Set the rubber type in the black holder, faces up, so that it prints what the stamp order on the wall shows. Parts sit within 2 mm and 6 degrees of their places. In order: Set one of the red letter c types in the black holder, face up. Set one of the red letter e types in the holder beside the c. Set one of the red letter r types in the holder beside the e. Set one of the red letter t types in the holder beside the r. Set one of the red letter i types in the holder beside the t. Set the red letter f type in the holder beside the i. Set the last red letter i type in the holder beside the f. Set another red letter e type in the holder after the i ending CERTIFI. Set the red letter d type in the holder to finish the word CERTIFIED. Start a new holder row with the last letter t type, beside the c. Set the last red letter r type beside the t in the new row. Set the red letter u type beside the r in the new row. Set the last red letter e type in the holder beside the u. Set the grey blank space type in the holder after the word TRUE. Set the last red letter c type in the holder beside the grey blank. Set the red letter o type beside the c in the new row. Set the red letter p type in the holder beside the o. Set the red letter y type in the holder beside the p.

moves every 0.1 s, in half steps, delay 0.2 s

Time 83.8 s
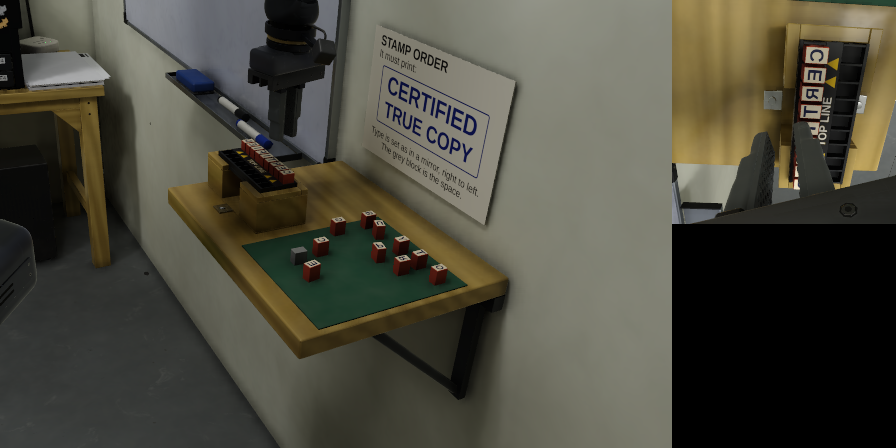C527 R490588489499600500442500418018e438482443

R594528419500444500500
R591530420501444498500
R588532421501444498500
R587532423499444497500
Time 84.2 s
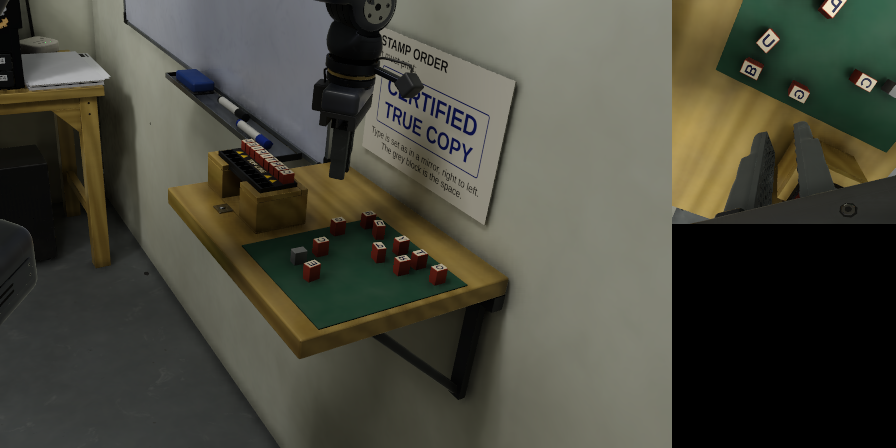C527 R509592473499600500476500403018e450487436

R580530431499444497500
R566526442500444500500
R549520454500446500500
R533514471501454498500
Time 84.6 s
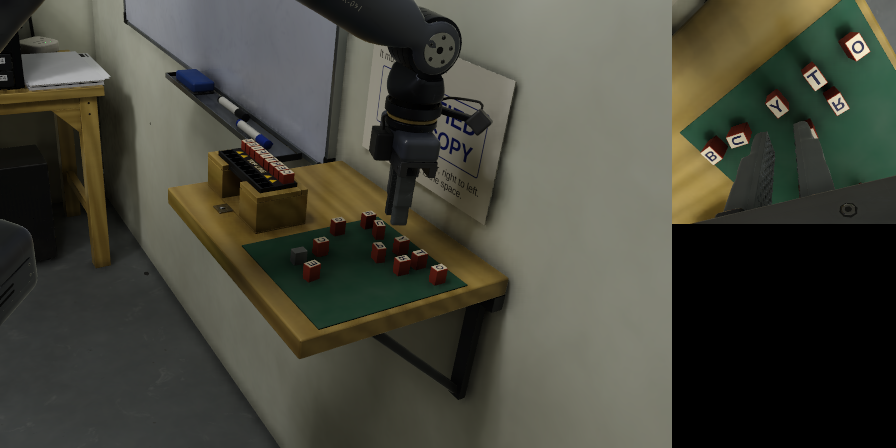C527 R530600455499600499524500403018e462496429

R519506482501466498500
R508502493500482500500
hold
hold
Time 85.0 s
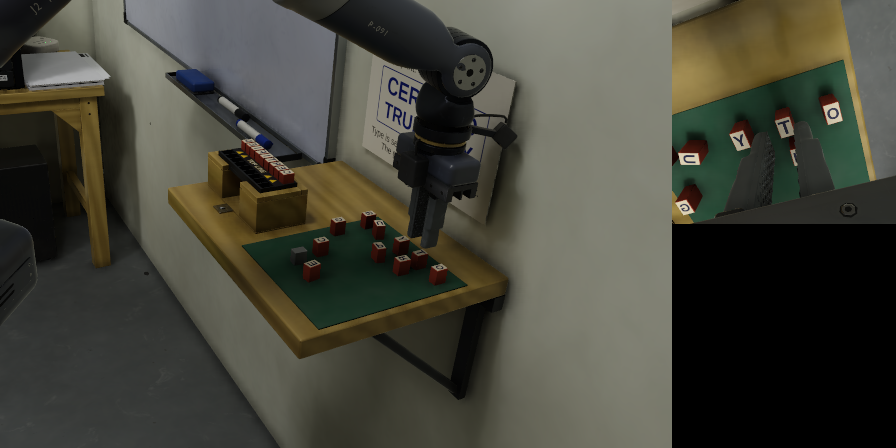C527 R537603449499600500552500415018e468502426

R498498499499500497500
R498498499
hold
hold
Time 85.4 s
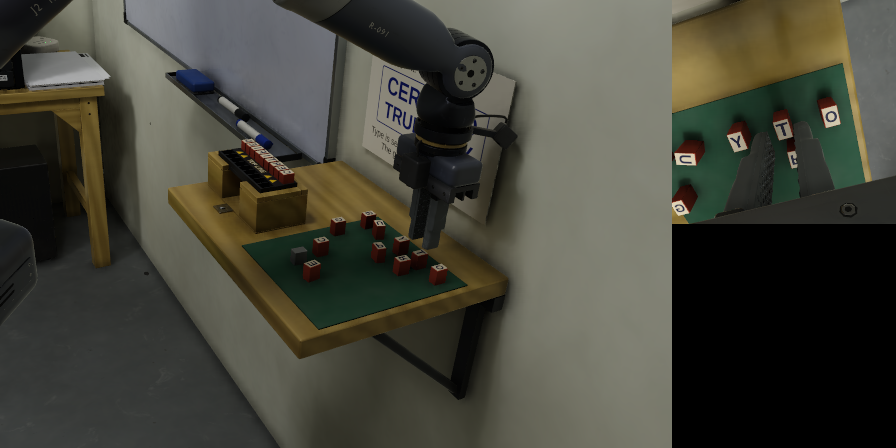C527 R537603449500600499553499415018e468502426

hold
R497498501
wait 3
R498514499
R499530497
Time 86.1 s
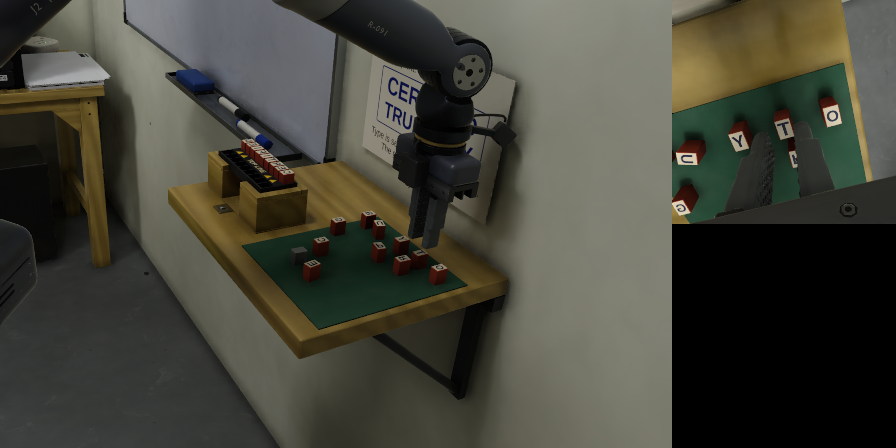C527 R537603449500600499553499415018e468502426

R499532497
R498522499
R496512500
R498504499
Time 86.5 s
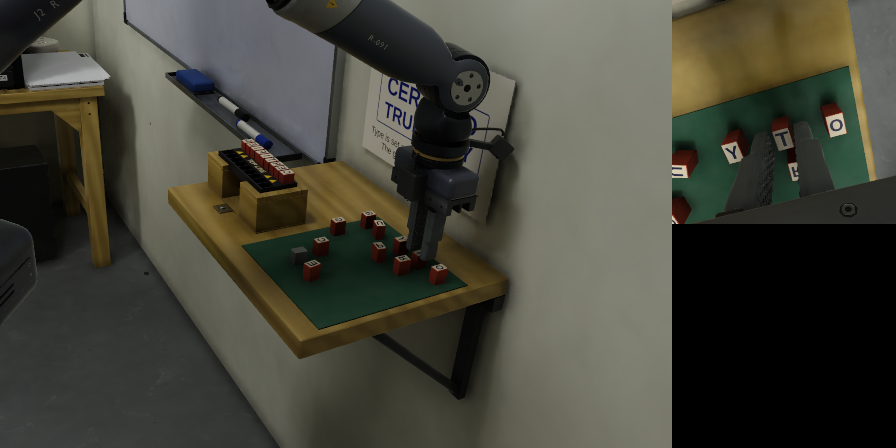C527 R537608449500600499553499415018e469505427

hold
R498500499
R497498501500500500482
hold
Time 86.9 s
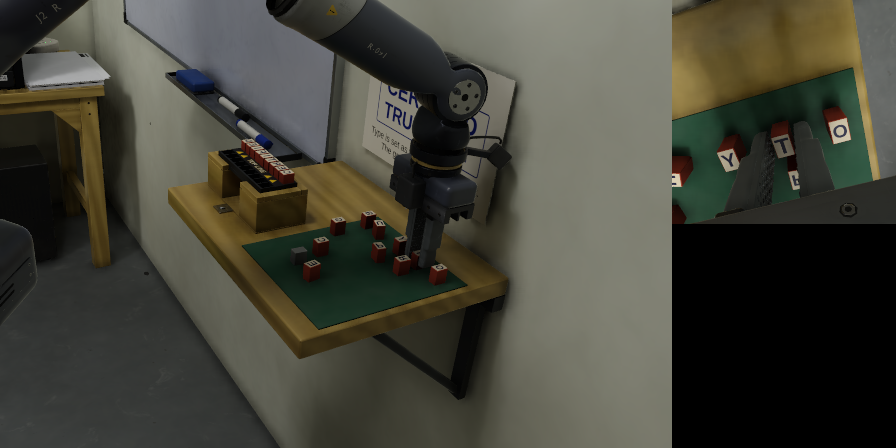C527 R537610448500600499553499415018e470506427

hold
hold
R498496499
R498484499
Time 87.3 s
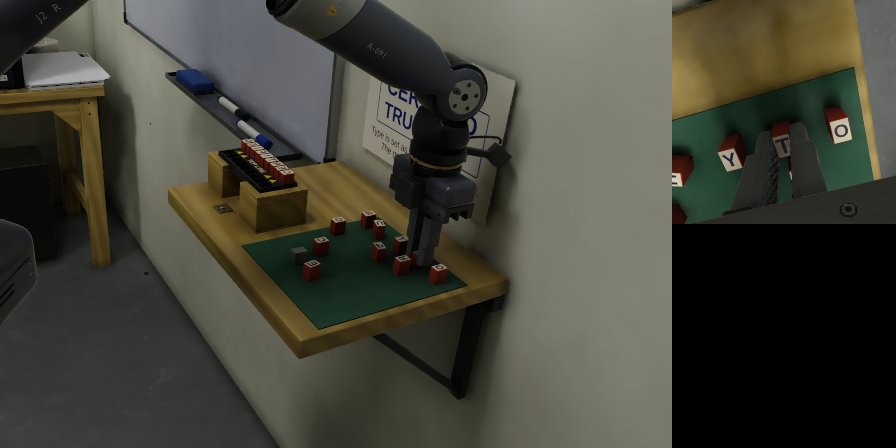C527 R537610449500600499553499415012e470506427

R498468499
R489444504
R476428509
R449430521
